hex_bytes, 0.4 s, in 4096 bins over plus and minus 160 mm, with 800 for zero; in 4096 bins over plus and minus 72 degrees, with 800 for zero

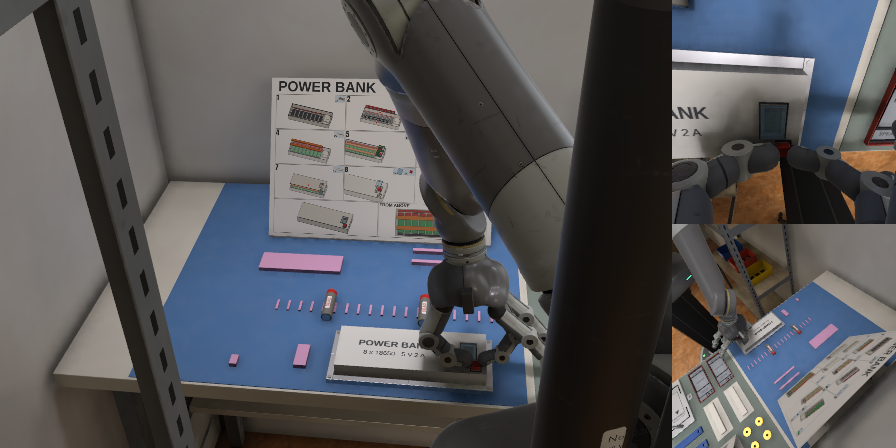R 164 821 808, 11 97 -21, 98 -13 -12, 6, tips 0 -16 158, 30 111 168, 0 13 160, -30 111 167. Base. Camera 860, -3 57 82, 100 5 0

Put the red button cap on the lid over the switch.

7D87C972982D824803EC38007F27FF8008617C180081A8008008617B9800800800
